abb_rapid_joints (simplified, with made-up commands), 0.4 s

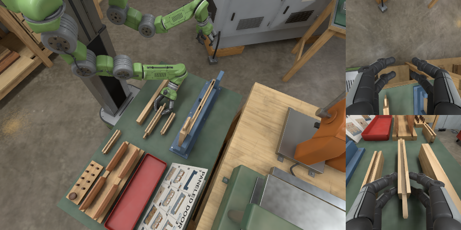R joints -38 5 52 22 72 154 -32, 440 -115 30, -5 -82 -57, -100 4 3, 19, tips 19 -17 146, 18 18 146, -18 18 146, -18 -17 146. L joints 21 -20 73 71 124 131 -74, 495 390 168, 26 25 -93, 96 -7 25, 35, tips 18 25 147, 18 -25 146, -18 -25 146, -18 25 146. Torso joints 667. Base. Camera 712 -497 972, -19 38 -91, 88 47 1
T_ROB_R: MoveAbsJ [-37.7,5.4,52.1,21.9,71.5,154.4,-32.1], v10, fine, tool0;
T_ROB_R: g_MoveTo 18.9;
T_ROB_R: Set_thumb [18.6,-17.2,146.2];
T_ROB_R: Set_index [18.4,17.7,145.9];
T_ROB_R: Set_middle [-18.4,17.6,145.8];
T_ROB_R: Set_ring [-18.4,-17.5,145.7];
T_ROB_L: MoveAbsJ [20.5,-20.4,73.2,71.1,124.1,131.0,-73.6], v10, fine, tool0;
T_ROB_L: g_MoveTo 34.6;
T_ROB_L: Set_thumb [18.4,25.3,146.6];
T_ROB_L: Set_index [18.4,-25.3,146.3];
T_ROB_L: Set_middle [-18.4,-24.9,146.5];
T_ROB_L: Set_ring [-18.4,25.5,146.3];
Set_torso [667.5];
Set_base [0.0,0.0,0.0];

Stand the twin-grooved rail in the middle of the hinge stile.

T_ROB_R: MoveAbsJ [-37.8,4.5,54.6,20.8,70.5,155.4,-33.3], v30, fine, tool0;
T_ROB_R: g_MoveTo 0.1;
T_ROB_R: Set_thumb [18.6,16.4,126.2];
T_ROB_R: Set_index [18.4,-27.0,116.1];
T_ROB_R: Set_middle [-18.4,-26.0,116.9];
T_ROB_R: Set_ring [-18.4,26.2,116.9];
T_ROB_L: Set_thumb [18.4,25.1,146.0];
T_ROB_L: Set_index [18.4,-25.4,146.2];
T_ROB_L: Set_middle [-18.4,-24.5,145.8];
T_ROB_L: Set_ring [-18.4,25.5,145.8];
Set_base [-0.2,-0.1,0.0];
